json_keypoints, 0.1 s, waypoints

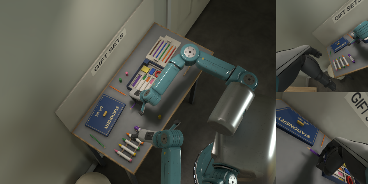R 631 -76 46, 0 0 -100, 91 -41 0, 0, tips 18 36 106, 19 53 108, 7 44 65. L 470 189 325, 0 0 -100, -100 0 0, 96, tips 15 12 123, 21 -106 124, 4 -106 125. Base. Camera 285 575 1799, 19 -37 -91, -95 -31 -7
{"right": {"points": [631.2, -75.7, 165.8, 622.1, -71.4, 45.8, 640.4, -79.6, 45.8], "thumb": [17.6, 36.4, 105.7], "index": [18.9, 52.9, 107.8], "middle": [6.5, 44.2, 64.9]}, "left": {"points": [470.2, 189.5, 445.5, 412.3, 189.3, 325.4, 528.3, 189.3, 325.5], "thumb": [15.2, 12.0, 123.1], "index": [21.2, -105.7, 124.2], "middle": [4.1, -106.2, 125.3]}, "base": [0.0, 0.0, 0.000]}

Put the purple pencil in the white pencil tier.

{"right": {"points": [630.7, -76.7, 165.0, 622.5, -72.2, 44.9, 641.0, -80.4, 45.0], "thumb": [17.8, 38.6, 104.7], "index": [19.1, 49.5, 105.9], "middle": [6.4, 44.1, 65.7]}, "left": {"points": [471.0, 188.2, 445.4, 412.9, 188.2, 325.4, 528.9, 188.2, 325.4]}, "base": [8.6, -3.5, -0.042]}
